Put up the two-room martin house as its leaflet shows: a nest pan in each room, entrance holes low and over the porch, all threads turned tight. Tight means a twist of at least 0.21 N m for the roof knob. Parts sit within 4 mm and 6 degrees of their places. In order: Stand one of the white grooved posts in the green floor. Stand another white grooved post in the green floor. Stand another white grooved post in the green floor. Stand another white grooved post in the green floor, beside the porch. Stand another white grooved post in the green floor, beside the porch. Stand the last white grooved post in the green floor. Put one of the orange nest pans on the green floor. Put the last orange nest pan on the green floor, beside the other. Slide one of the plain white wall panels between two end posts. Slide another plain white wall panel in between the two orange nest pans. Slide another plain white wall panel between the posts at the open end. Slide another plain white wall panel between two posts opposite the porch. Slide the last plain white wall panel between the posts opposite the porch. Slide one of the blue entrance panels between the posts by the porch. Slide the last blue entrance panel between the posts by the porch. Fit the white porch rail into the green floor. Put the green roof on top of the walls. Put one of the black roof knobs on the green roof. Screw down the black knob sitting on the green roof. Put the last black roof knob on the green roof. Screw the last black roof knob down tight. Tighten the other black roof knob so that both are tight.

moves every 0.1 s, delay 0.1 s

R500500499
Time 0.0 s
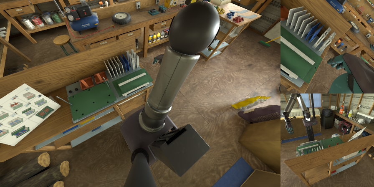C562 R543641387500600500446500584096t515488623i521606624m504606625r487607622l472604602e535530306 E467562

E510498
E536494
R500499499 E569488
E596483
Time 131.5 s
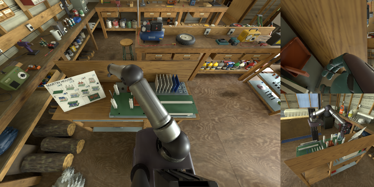C556 R485667404555580479516514598017t515531624i524563625m506563625r490540566l478539559e498576325 E500556

R501517499
hold
hold
hold
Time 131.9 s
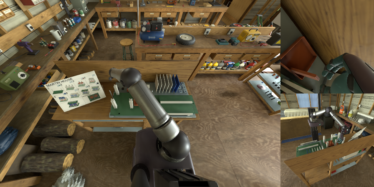C556 R485677404555581479516514598017t515531624i524563625m506563625r490540566l478539559e496581326 E500556

R501506499
R501513499500499500500
R501519498
R501519499
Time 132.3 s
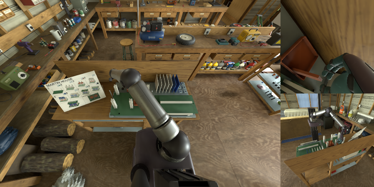C556 R485680405556581479516514598017t515531624i524563625m506563625r490540566l478539559e496582327 E500556

R501519498
R501517499
R501511499
hold
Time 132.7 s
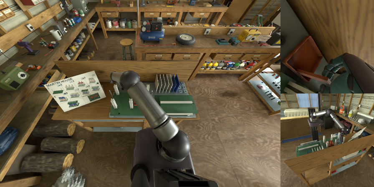C556 R485687404556580479515514598017t515531624i524563625m506563625r490540566l478539559e494586328 E500556

hold
hold
Rt500504500i500496500m500495500
hold
Rt500504500i500496500m500495500
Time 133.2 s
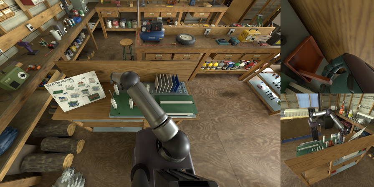C556 R485688404556580479515514598013t515532624i524560625m506560625r490540566l478539559e494587328 E500556

Rt500503500i500496500m500495500
Rt500503500i500496500m500495500
Rt500501500i500496500m500500499
Ri499500500m500499499
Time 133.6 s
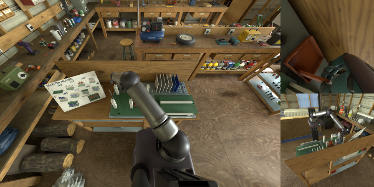C556 R485688404556581479515514598006t515535624i524556625m507556626r490540566l478539559e494587328 E500556

Rt501514496i498495498m499493497r500500499l501500499
Rt503526489i497488495m499487494r500500497l501500497
Rt504533483i497484492m499483491
Rt504532484r500500497l501500497
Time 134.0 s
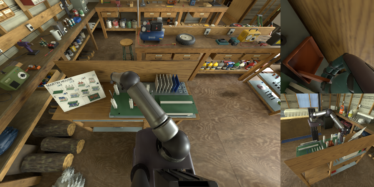C556 R485688404556581479515514598003t515537624i523555625m506555625r490540564l479539557e494587328 E500556

Ri496484493m500483491r500500497
Rr500500497l500500498
Ri497484493r500500497l500500498
hold
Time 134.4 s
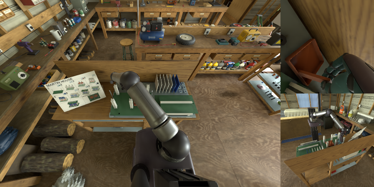C556 R485688404556581480515514598002t516538624i521556625m504554625r491540560l479539555e494587328 E500556

Rt502531484i498482492r500501497l500501498
Rl502499504
Rl502499504
hold
Rl501498503
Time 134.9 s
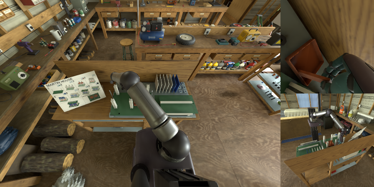C556 R485688404556581480515514598002t516538624i523556625m504554625r491541558l480538556e494587328 E500556

hold
Rl502498503
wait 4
R501488499
R500475499e506486499
R497458500
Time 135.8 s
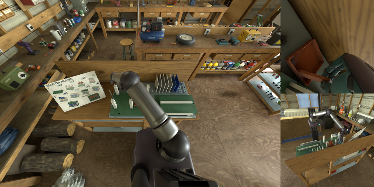C556 R485688404556581480515514598002t516538624i522556625m504554625r491541557l481535560e494587328 E500556

R493447501
R487439503
R483437504500499500500
R484449503499493499500
